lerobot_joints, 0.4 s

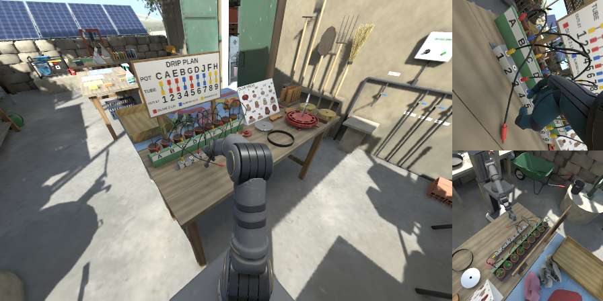R joints 44 28 20 100 8 7 -46, 559 -228 936, 13 -30 -94, 99 7 12, 11, tips 14 22 91, 14 57 92, 5 36 62. Torso joints 524. Base. Head -39 39. Camera 6 105 1507, 60 -48 -63, -63 -78 0
{"j1.pos": 43.9, "j2.pos": 27.9, "j3.pos": 20.1, "j4.pos": 100.3, "j5.pos": 7.9, "j6.pos": 7.2, "j7.pos": -46.2, "grip.pos": 14, "thumb_x.pos": 14.1, "thumb_y.pos": 22.4, "thumb_z.pos": 90.6, "index_x.pos": 14.3, "index_y.pos": 56.6, "index_z.pos": 91.5, "middle_x.pos": 5.5, "middle_y.pos": 36.1, "middle_z.pos": 61.9, "t1.pos": 523.7, "forward.pos": 0.0, "left.pos": 0.0, "turn_left.pos": 0.0, "pan.pos": -38.7, "tilt.pos": 39.3}

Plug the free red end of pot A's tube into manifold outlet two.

{"j1.pos": 41.9, "j2.pos": 36.2, "j3.pos": 8.1, "j4.pos": 89.8, "j5.pos": 20.8, "j6.pos": 16.7, "j7.pos": -32.7, "grip.pos": 14, "thumb_x.pos": 13.6, "thumb_y.pos": 22.1, "thumb_z.pos": 90.8, "index_x.pos": 14.1, "index_y.pos": 56.0, "index_z.pos": 90.8, "middle_x.pos": 5.5, "middle_y.pos": 36.3, "middle_z.pos": 61.7, "t1.pos": 523.3, "forward.pos": 0.0, "left.pos": 0.1, "turn_left.pos": 0.0, "pan.pos": -38.6, "tilt.pos": 39.3}
